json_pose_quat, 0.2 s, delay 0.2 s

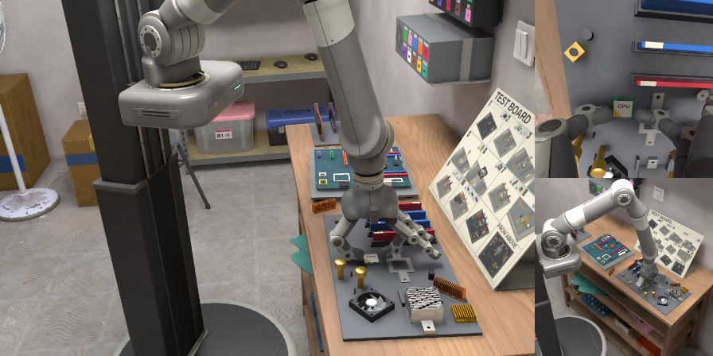R 541 -129 19, 5 2 -100, 94 34 5, 31, tips 0 -28 158, 30 125 157, 0 26 160, -30 125 157. Base. Camera 713 -1104 717, -33 83 -46, 94 34 -7
{"arm": {"position": [0.541, -0.129, 0.019], "rotation": [0.016, 0.573, 0.819, 0.022], "gripper": 0.031, "thumb": [0.000, -0.028, 0.158], "index": [0.030, 0.125, 0.157], "middle": [0.000, 0.026, 0.160], "ring": [-0.030, 0.125, 0.157]}, "base": [0.000, 0.000, 0.000]}

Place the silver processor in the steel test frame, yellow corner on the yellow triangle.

{"arm": {"position": [0.541, -0.130, 0.015], "rotation": [0.016, 0.573, 0.819, 0.021]}}
